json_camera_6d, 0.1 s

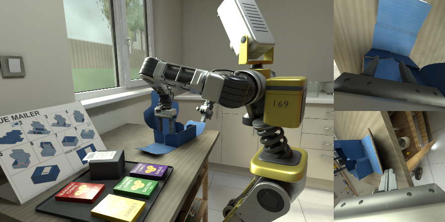R 235 93 1352, -38 85 -37, 47 52 71, 0. L -5 106 1075, 2 98 21, -81 -10 58, 55. Base. Camera 403, -3 -98 -20
{"right": {"position": [0.235, 0.093, 1.352], "rotation": [-0.797, -0.095, 0.596, 0.469, 0.525, 0.710], "gripper": 0.000}, "left": {"position": [-0.005, 0.106, 1.075], "rotation": [-0.584, 0.180, -0.791, -0.811, -0.103, 0.576], "gripper": 0.055}, "base": [0.000, 0.000, 0.000]}

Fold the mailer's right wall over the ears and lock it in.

{"right": {"position": [0.217, 0.069, 1.325], "rotation": [-0.798, -0.094, 0.596, 0.468, 0.526, 0.710], "gripper": 0.015}, "left": {"position": [-0.003, 0.116, 1.075], "rotation": [-0.585, 0.176, -0.791, -0.810, -0.100, 0.577], "gripper": 0.056}, "base": [0.000, 0.000, 0.000]}
